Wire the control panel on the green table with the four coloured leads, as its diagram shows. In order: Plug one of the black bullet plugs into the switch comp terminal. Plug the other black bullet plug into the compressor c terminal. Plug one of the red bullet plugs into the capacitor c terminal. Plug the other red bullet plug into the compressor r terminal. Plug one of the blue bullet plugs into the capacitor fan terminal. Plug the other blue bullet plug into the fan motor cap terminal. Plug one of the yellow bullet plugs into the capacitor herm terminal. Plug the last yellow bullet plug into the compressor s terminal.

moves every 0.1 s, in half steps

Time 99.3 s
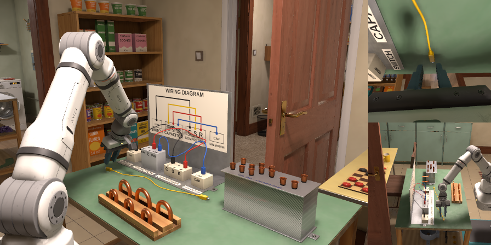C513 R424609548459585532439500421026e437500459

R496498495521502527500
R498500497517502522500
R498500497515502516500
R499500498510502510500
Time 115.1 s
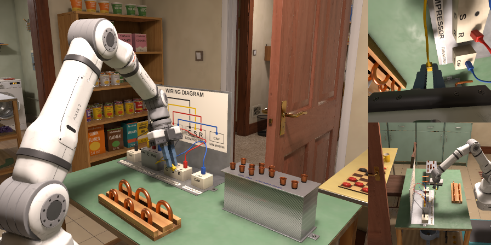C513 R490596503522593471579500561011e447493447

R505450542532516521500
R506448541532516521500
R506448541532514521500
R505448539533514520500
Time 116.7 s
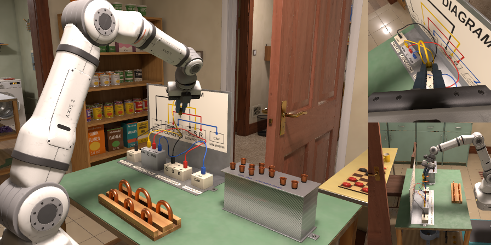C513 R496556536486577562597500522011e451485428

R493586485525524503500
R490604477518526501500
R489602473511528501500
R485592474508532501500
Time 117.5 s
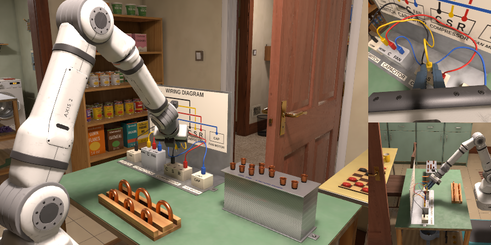C513 R493588529515565574598500481011e448484430

R509550508494526502500
R511544507494520502500
R507528505496514501500
R503510500
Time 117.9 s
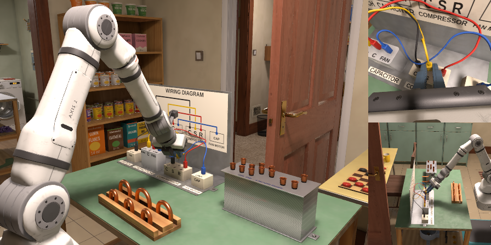C513 R494596530524568569594500467011e449487436

R501502502
hold
hold
hold
R499508506
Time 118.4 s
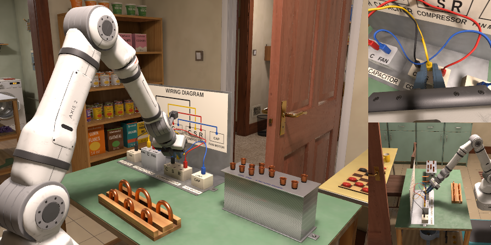C513 R494597530525568569594500466011e449487436

R500518510
R500522510
R501518504
R500514500
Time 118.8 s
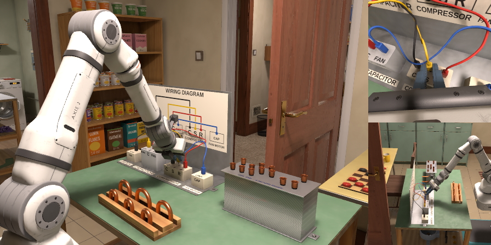C513 R495601532525568569594500466011e451489439

R500516500
R501518502
R501520502
R500526503
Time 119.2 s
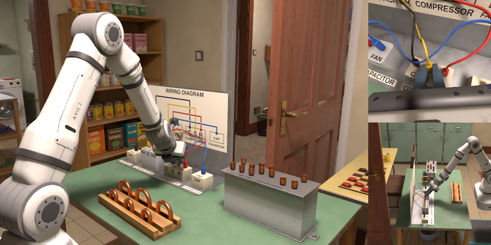C513 R495603532525568569594500466011e452491441

R501532504
R501530504
R501524504
R500514503
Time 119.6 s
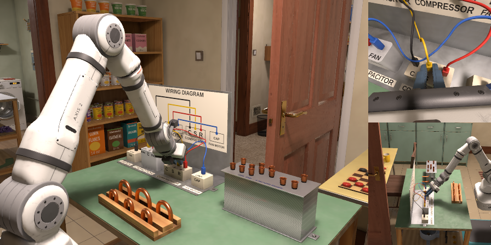C513 R495604532526566570594500466011e453492442

R498502501
R500498500
R500494500
hold
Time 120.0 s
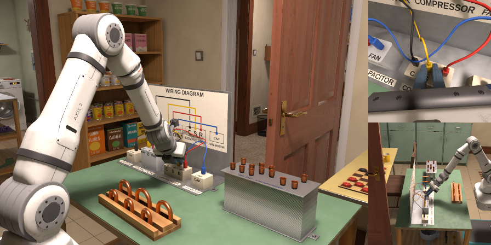C513 R495604532525568569594500466011e452491441

hold
R499494498500500500510
hold
hold
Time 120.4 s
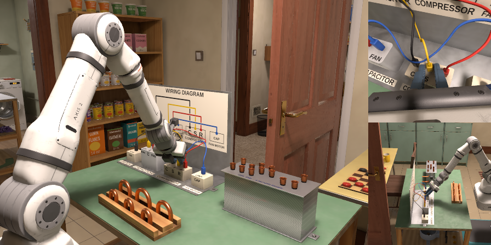C513 R495603532525569568594500466021e452491441

hold
hold
R498496494
R495492487
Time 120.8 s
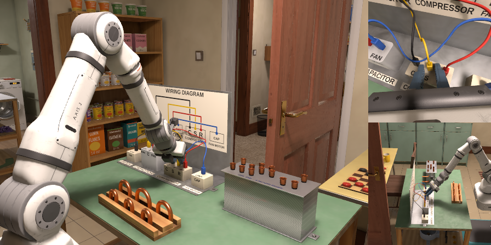C513 R494603531525569568594500466021e452490440

R490482475
R486478466
R486476463
R487478467
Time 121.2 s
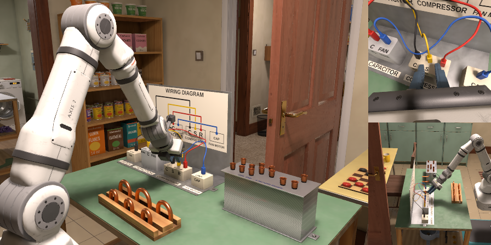C513 R492599525525568569594500466021e449487435

R491484476
R495490484
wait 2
R500500500
hold
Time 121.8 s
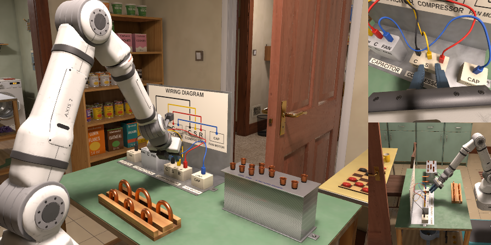C513 R491597522525569568594500466021e447485431

hold
R497492490500500500540
R494482479500498500540
R488466459500496500540
R486454443500494500540
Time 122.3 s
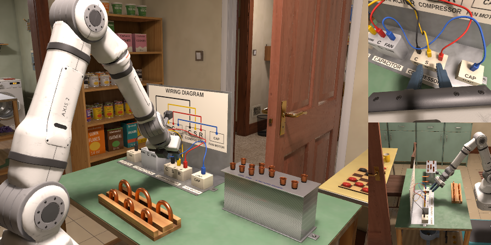C513 R490594518524569569594500467032e445482426

R480442429500494500538
R479438425500492500500
R481446434500494500500
R486458447500494500500
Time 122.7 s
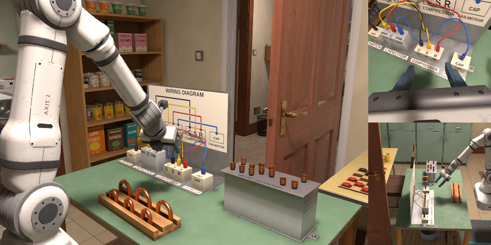C513 R486582504520568570596500472068e436477409

R490472465
R494482477
R497492490
hold
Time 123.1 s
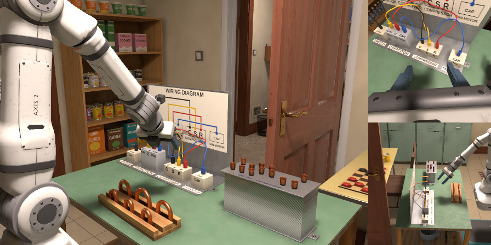C513 R485578498519568570596500473070e431475402

R500500500
hold
hold
hold
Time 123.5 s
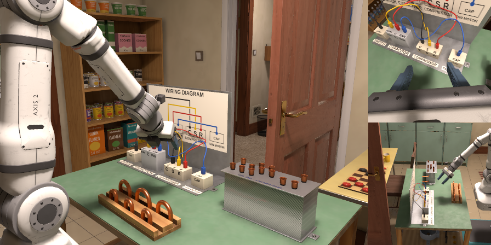C513 R485578498519568570596500473070e431475402

hold
hold
hold
hold
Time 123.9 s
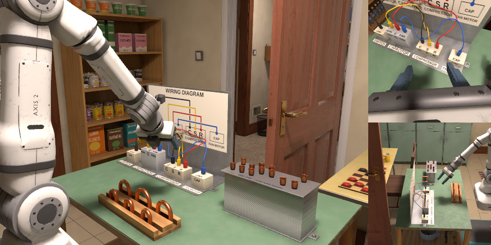C513 R485578498519568570596500473070e431475402

hold
hold
hold
hold
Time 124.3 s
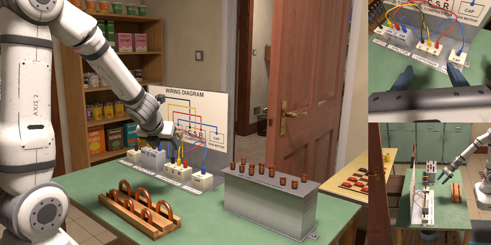C513 R485578498519569570596500473070e431475402

done
